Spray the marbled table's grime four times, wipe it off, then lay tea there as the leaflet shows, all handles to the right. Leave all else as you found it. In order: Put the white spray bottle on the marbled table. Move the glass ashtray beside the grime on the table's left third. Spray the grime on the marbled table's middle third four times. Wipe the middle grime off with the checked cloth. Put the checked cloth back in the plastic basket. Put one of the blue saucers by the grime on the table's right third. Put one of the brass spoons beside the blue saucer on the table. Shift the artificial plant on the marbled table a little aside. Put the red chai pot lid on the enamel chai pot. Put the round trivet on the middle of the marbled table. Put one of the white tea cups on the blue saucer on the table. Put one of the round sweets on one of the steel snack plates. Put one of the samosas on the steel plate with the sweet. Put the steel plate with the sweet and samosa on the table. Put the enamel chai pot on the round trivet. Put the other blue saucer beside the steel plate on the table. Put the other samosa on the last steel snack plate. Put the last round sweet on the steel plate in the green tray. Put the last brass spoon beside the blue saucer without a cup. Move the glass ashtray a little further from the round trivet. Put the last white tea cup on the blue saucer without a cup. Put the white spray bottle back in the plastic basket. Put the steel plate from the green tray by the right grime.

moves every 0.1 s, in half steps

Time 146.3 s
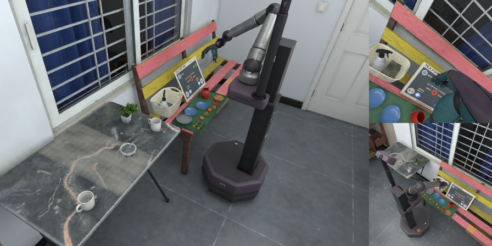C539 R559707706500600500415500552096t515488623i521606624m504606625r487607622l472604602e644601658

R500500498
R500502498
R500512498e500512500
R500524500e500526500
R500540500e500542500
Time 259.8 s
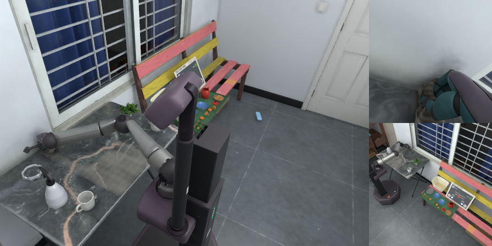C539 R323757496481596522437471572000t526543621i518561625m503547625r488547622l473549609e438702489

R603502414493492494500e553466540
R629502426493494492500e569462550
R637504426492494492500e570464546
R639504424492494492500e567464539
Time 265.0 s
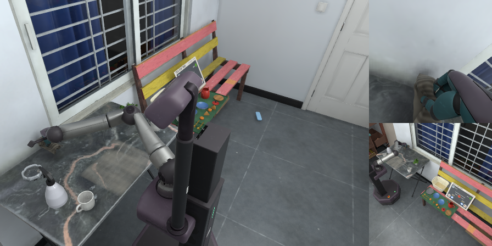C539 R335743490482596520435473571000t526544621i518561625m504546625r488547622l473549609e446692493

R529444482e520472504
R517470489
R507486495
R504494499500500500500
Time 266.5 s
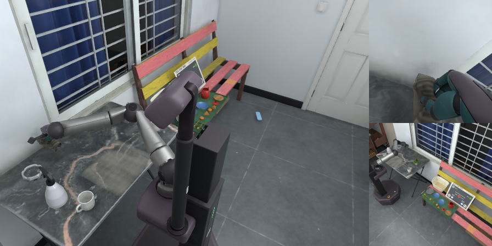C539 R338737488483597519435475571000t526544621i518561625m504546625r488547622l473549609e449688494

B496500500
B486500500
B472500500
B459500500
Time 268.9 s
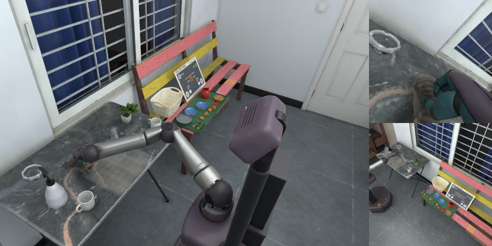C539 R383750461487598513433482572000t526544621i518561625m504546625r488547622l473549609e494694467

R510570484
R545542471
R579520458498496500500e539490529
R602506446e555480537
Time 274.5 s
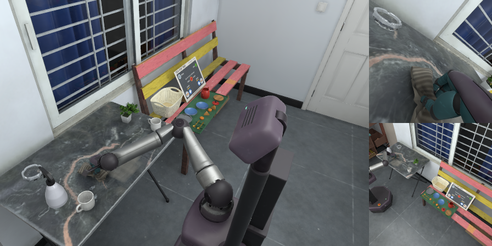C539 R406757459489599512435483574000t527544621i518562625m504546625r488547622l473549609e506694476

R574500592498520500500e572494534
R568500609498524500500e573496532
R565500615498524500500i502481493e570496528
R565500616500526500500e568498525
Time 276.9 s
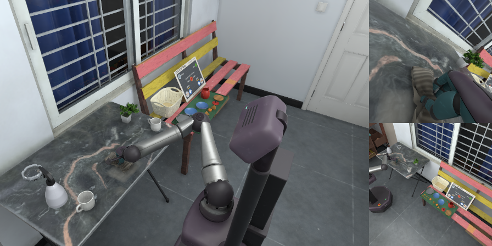C539 R432757475492599514449484585000t527544621i520562625m504546625r488547622l473549609e530690484

R440500380500472500500e423506479
R440500380500472500500e420504474
R444500381500474500500e422504473
R475500388500476500500e445502480
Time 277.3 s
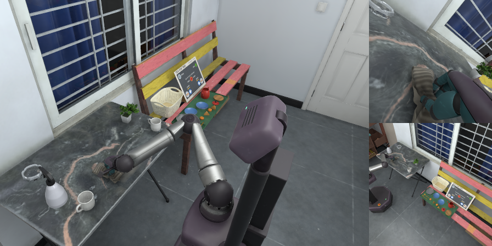C539 R421757455490599513436484575000t528544621i520562625m504546625r488547622l473549609e518690480

R511500402500482502500e472498488
R551500437498490502500e508494500
R575500477498500500500e538490512
R579500532498512500500e563490520
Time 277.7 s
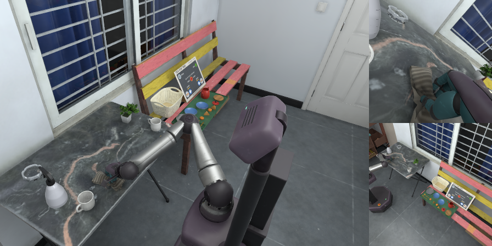C539 R426757445489599512432484572000t528544621i520562625m504546625r488547622l473549609e516690479

R576500574500522500500e577492523
R570502601500526500500e585494523
R566500611500528500500e587496521
R563500614500530500500e584496516
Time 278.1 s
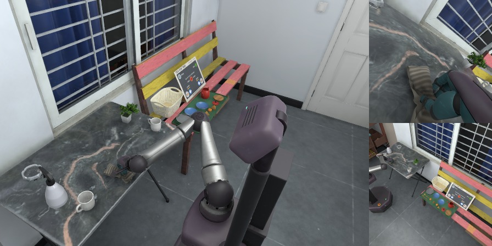C539 R439757460490599513443484581000t528544621i520562625m504546625r488547622l473549609e529688483

R563500616500530500500e581496512
R563500616500530500500e580498509
R563500616500530498500e576502508
R563500616500530498500
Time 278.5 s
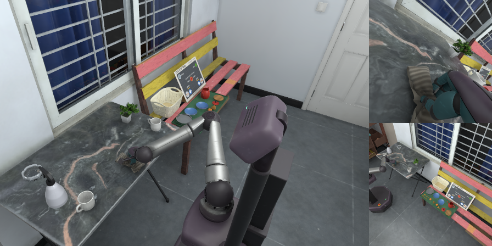C539 R448757479493599514457484589000t528544621i520562625m504546625r488547622l473549609e542688485

R560494611500528500500
R547458586500522500500
R531418556500514500500e545460483
R514398528502508500500e531454480
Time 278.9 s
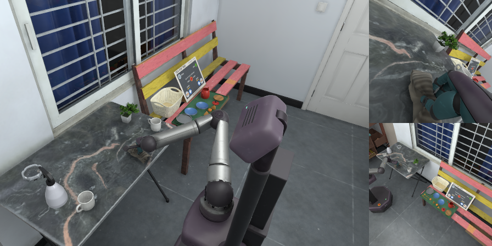C539 R455750492494599514467484593000t527544621i520562625m504546625r488547622l473549609e552685484

R506404510e520460482
R504434501
hold
R500484498
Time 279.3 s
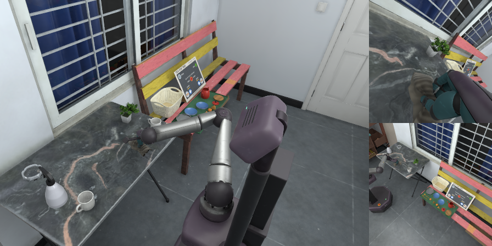C539 R456741493495599515468484593000t527544621i520562625m504546625r488547622l473549609e555680481

hold
hold
hold
hold
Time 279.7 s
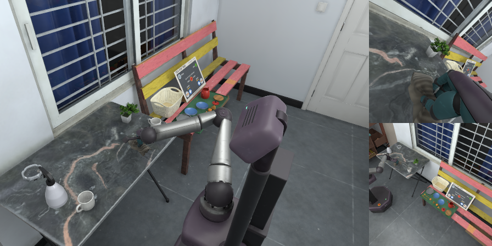C539 R456740493495599515468484593000t527544621i520562625m504546625r488547622l473549609e555679481

R498506473500494500500
R492516445500488500500
R486526407500480500500e472506504
R481534383500476500500e460508506
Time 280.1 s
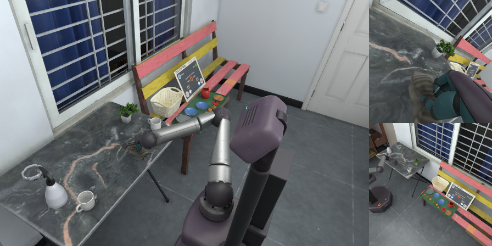C539 R454743484494599515462484591000t527544621i520562625m504546625r488547622l473549609e553679481

R478538366500470500500e446510505
R475540361500470500500e436510504
R475540360498468500500e426512502
R477542364498470500500e418514499
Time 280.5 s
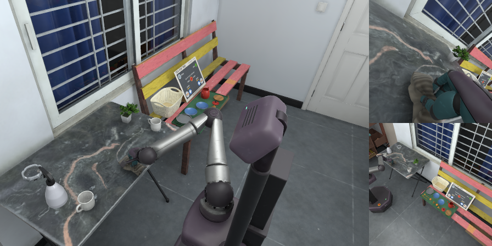C539 R450748465492599514449484585000t528544621i520562625m504546625r488547622l473549609e543681482

R477544378498472500500e417518496
R476546394500474500500e419520495
R475538409500476500500e426520494
R471528416500478500500
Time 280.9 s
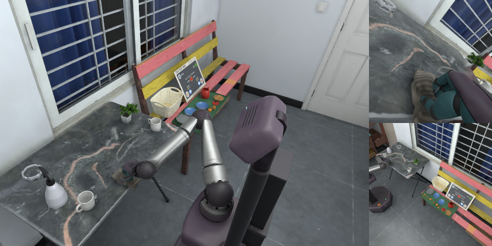C539 R446756446490599512436484575000t528544621i520562625m504546625r488547622l473549609e531684481

R469516417498478500500
R465508419498478502500
R467504425498478502500e442512483
R474504443500484500500
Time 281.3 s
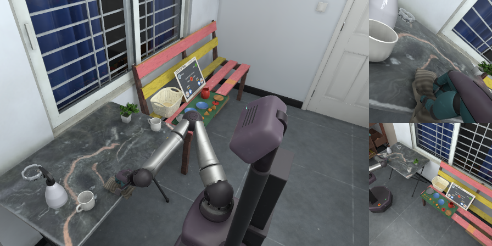C539 R440757433488599511428484568000t528544621i520562625m504545625r488547622l473549609e520685479

R495504487500496500500
R514500532500508500500
R528484561498516500500
R534460569498518500500e573478514
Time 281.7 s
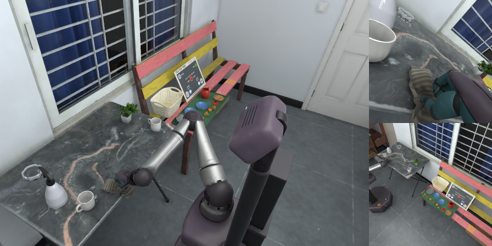C539 R441757436488599511429484569000t528544621i520562625m504545625r488547622l473549609e521684479

R535420557500516500500e578464507
R534392540500512500500e577452496
R529388527502510500500e565452492
R523404517
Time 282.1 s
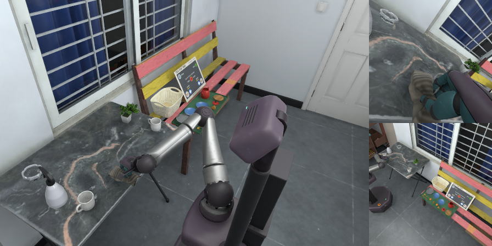C539 R446741444489599512435484575000t528544621i520562625m504545625r488547622l472549609e533678479

R514436509
R507464504500502500500
hold
hold
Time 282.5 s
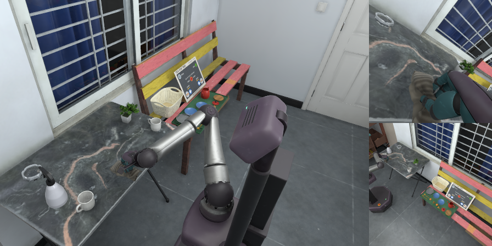C539 R447735445489599512436484575000t528544621i520562625m504545625r488547622l473549609e537675478

hold
hold
R502500498
hold
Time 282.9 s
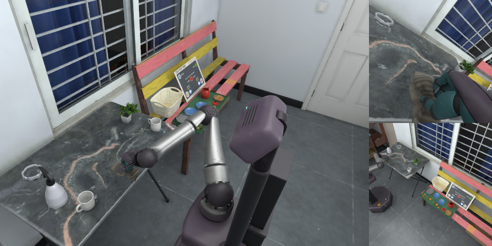C539 R447735445489599512436484575000t528544621i520562625m504545625r488547622l473549609e537675478

hold
R502486500
R502470500
R502448500
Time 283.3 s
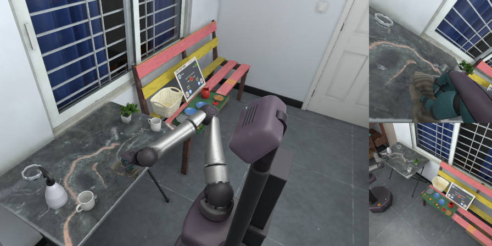C539 R447733445489599512436484575000t528544621i520562625m504545625r488547622l473549609e538674478

R502430498e514482491
R502428498
R500434500
R500454500
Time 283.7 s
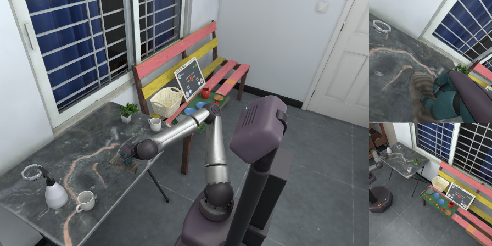C539 R448723445489599512436484575000t528544621i520562625m504545625r488547622l473549609e540671477

hold
R502488498
hold
hold
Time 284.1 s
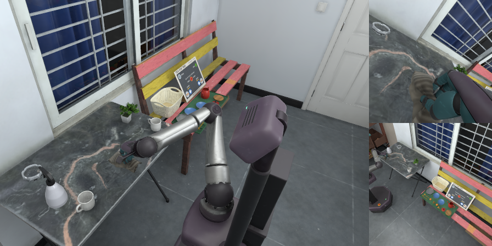C539 R447720445489599512436484575000t528544621i520562625m504545625r488547622l473549609e541670476

hold
hold
B501499500
B502494500
B503487500
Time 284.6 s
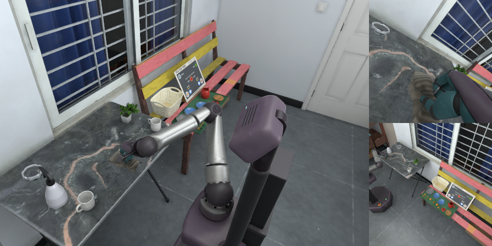C539 R448720446489599512436484575000t528544621i520562625m504545625r488547622l473549609e541670477

B504480500
B506474500
B508468500
B509462500
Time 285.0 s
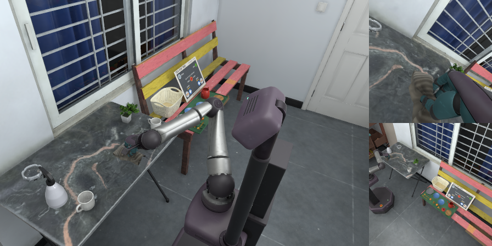C539 R451720458489599512436484575000t528544621i520562625m504545625r488547622l473549609e543670488

B510456500
B512451500
B513446500
B514442500
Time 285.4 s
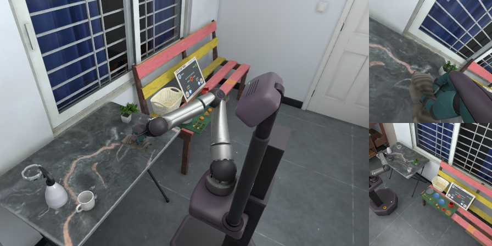C539 R457720480489599512436484575000t528544621i520562625m504545625r488547622l473549609e549670508

B514439500
B515436500
B516433500
B516431500
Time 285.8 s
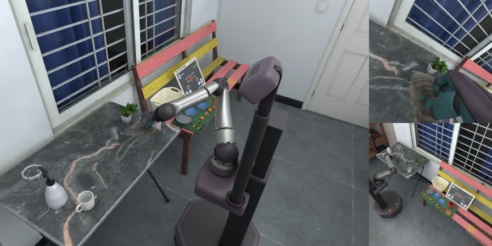C539 R464720508489599512436484575000t528544621i520562625m504545625r488547622l473549609e556670536

B517430500
B517429500
B517429500
B516430500
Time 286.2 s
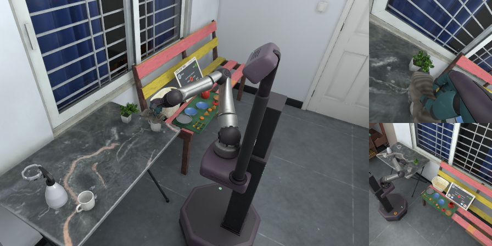C539 R472720539489599512436484575000t528544621i520562625m504545625r488547622l473549609e564670566

B516431500
B516433500
B515436500
B514439500
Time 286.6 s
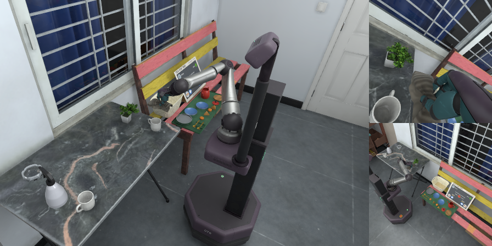C539 R479720564489599512436484575000t528544621i520562625m504545625r488547622l473549609e572670595

B513443500
B513447500
B512452500
B510457500
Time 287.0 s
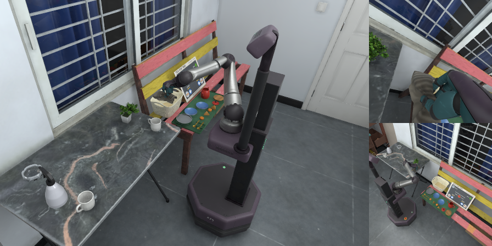C539 R485720590489599512436484575000t528544621i520562625m504545625r488547622l472549609e578670619

B509463500
B507468500
B506475500
B504481500
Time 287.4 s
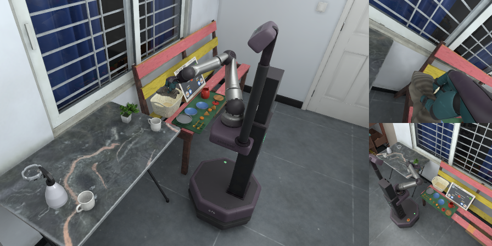C539 R489720603489599512436484575000t528544621i520562625m504545625r488547622l472549609e582670633

B503488500
B501494500
hold
hold
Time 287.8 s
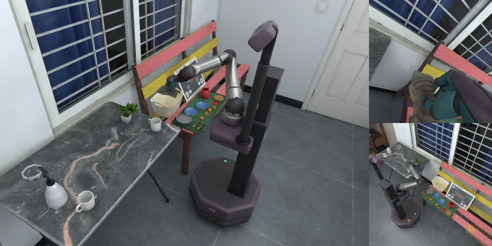C539 R489720605489599512436484575000t528544621i520562625m504545625r488547622l473549609e583670636

hold
hold
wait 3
R501512525498508500500
R499526551498516500500
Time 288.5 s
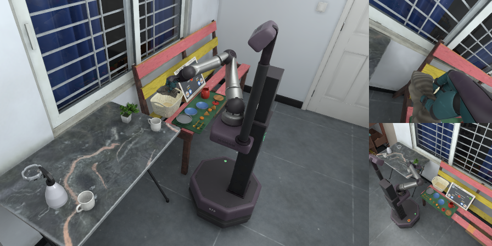C539 R489721606490599512438484576000t528544621i520562625m504545625r488547622l473549609e583670636

R498544585496528499500e509522514
R496556610494536499500e508530518
R495566624494540501500e505538522
R494568632494542501500e504538521
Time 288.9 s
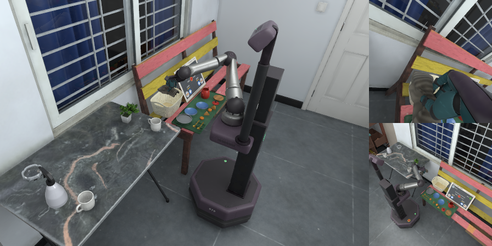C539 R488730623492599510453487587000t528544621i520562625m504545625r488547622l473549609e584674639

R496570632494544499500e496538520
R495570634494544499500e490540518
R493570634494544499500e484542519
R493570634494544499500e480546518
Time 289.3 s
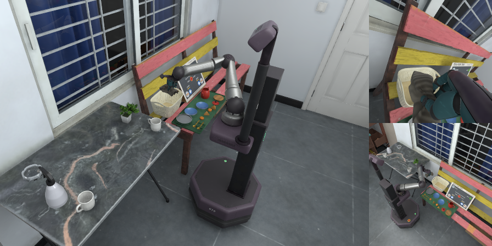C539 R487740641495600508472491595000t528544621i520562625m504545625r488547622l473549609e583680642

R495570634496544499500e474548517
R496570632496544499500e470550516
R496570632496544499500e462554514
R495570634494544499500e459556511
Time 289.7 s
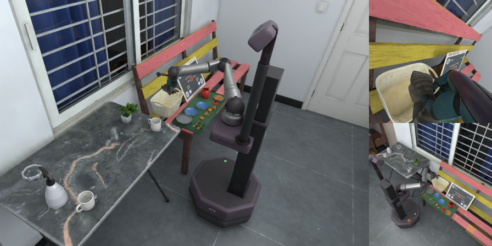C539 R486752665498600505498495600000t527544621i521562625m504546625r488547622l473549609e579688644

R493570634494544499500e451558508
R493568634494544499500e446560505
R494568632496544501500e436562500
R497568628496542499500e431566495
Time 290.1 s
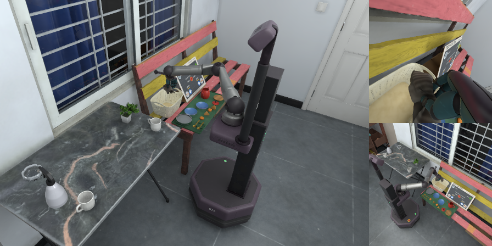C539 R485764686499600502522498598000t527544621i521562625m504546625r488547622l473549609e570698645

R496560612496536499500e430562491
R497546589498530500500
R498528557
R500514529500510500500
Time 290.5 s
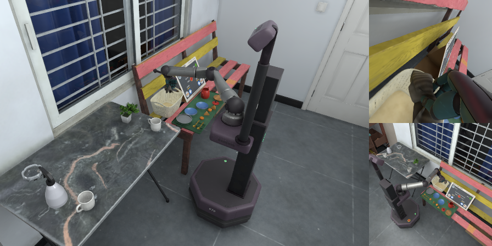C539 R485771700500600500536500593000t527544621i521562625m504546625r488547622l473549609e561706644

hold
hold
R500498500
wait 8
R495522487500502500500
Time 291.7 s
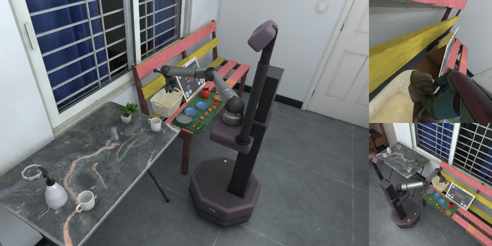C539 R485771701500600500537500593000t527544621i521562625m504546625r488547622l473549609e559707644

R489550475
R488588473502502500500e486548497
R492616480e484564497
R501634496e485578495
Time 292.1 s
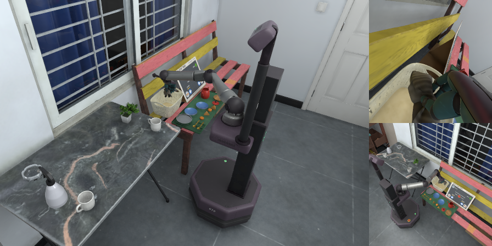C539 R483782698500600500538500592000t527544621i521562625m504546625r488547622l473549609e557712643

R506640510500502502500e479582491
R511634517e480578487
R511620517e479574485
R508596512
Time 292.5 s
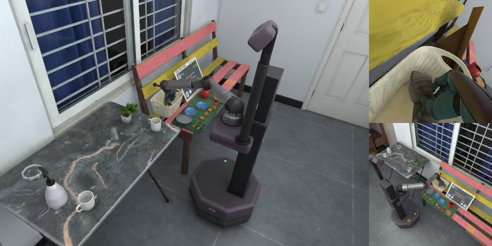C539 R484804700500600500539500592000t527544621i521562625m504546625r488547622l473549609e555725642

R505574505
R504546501
hold
hold
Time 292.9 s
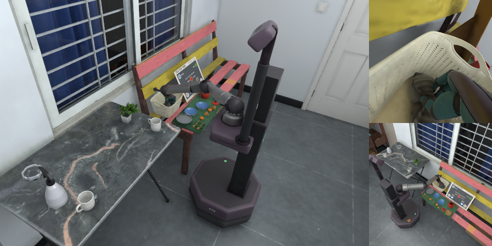C539 R485813700500600500539500592000t527544621i521562625m504546625r488547622l473549609e553730640

hold
hold
Rt493523488m501492495
Rt492512494i500489496m501502498r499508501l498507501
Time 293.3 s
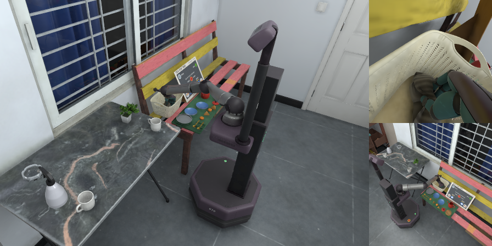C539 R485814700500600500539500592000t527544621i521562625m506546625r488547622l472550609e553730640

Rt489488502i500505500m499516501r499520502l497521502
Rt487472503i500515500m499528501r499530501l499528500
Rt487468503i500518500m498531500r500522500
Rt493473501i500515500m499522499r501511498l501512499
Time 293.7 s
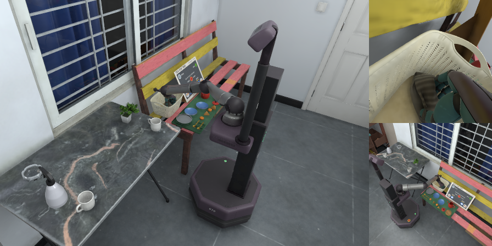C539 R485814700499600500539500592044t515517624i521578626m504576626r487575623l471577610e553730640

Rt498490500i500506500m499510499r501507498l502508499
Rt501499500m500502500
Ri500499500
hold
R502494500
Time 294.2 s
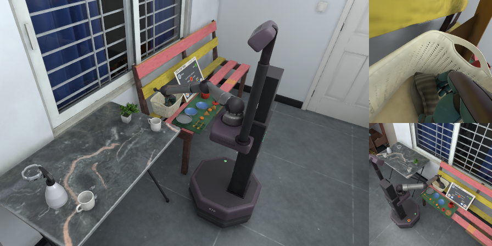C539 R485814700500600500539500592053t515513624i521580625m504581625r487581621l473583609e553730640

R502470500
R502438500
R500400498e523446515
R502374498e523434517
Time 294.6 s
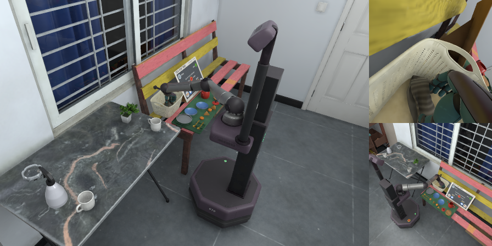C539 R485809701499600500539500592053t515513624i521580625m504581625r487581621l473583609e554726642

R500356498e525424516
R504350499e522418511
R522360501e538420512
R546380504498498500500e558430517
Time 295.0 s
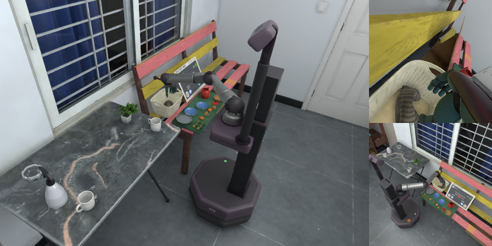C539 R485784701499600500539500592053t515513624i521580625m504581625r487581621l473583609e559713644

R584418508496500501500e591446524
R616454511e619460526
R640486514496500501500e636472524
R650502514496500501500e642480517
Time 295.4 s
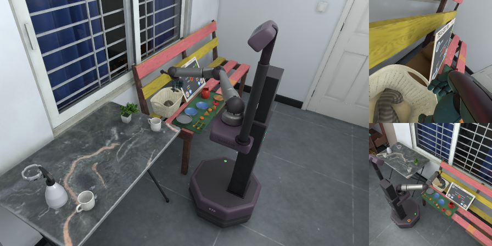C539 R501774702499600499539502592053t515513624i521580625m504581625r487581621l473583609e576706648

R652510515494500501500e640486508
R654516515e639494500
R652524515495500503500
R650530514495500503500
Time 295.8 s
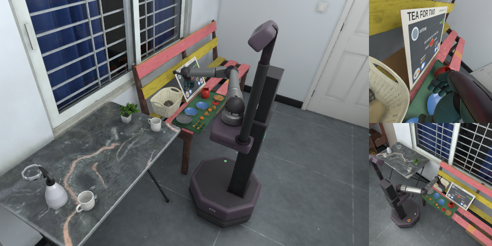C539 R524777705498600496539504592053t515513624i521580625m504581625r487581621l473583609e598704649

R646542514495500503500e621506479
R641554512494500501500e609518477
R627576511494502501500e591532479
R608592509e571548483
